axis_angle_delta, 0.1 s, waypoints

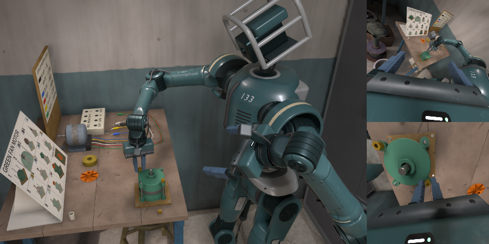R 441 -159 107, 0 0 -100, 100 -2 0, 18. L 346 343 505, 39 -81 -43, -72 -56 40, 110. Base. Camera 653 940 973, -29 -81 -51, -94 34 0

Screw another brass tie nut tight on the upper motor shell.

right position: 0.0 0.0 0.0; rotation: 0.00 0.00 -1.00 6.0; gripper: 0.7
left position: 0.0 0.0 0.1
base: 0.0 0.0 0.0
